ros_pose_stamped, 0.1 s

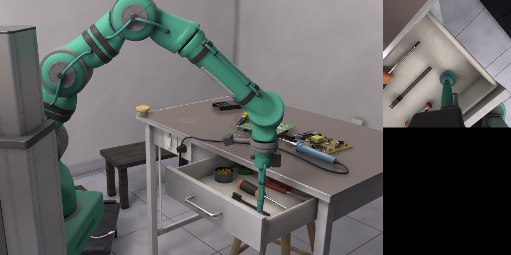R 157 -543 4, 0 0 -100, -99 -17 0, 0. Camera -894 -480 604, 95 11 -31, 12 -99 1
pose: {position: {x: 0.1574, y: -0.5435, z: 0.0039}, orientation: {x: 0.765, y: -0.644, z: 0.001, w: 0.001}}
gripper: {position: 0.0000}

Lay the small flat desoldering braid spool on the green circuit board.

pose: {position: {x: 0.1571, y: -0.5434, z: 0.0082}, orientation: {x: 0.765, y: -0.644, z: 0.000, w: 0.001}}
